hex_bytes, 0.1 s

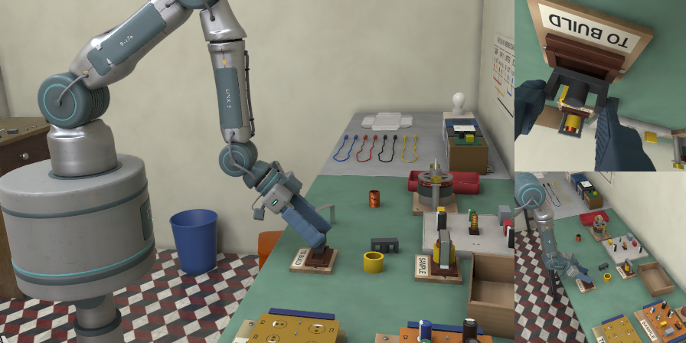R 119 471 1120, 72 67 -17, 26 -3 97, 58. Camera 540, -2 28 96, 100 6 0

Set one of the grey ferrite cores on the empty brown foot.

8247F08208117F37FF7D2
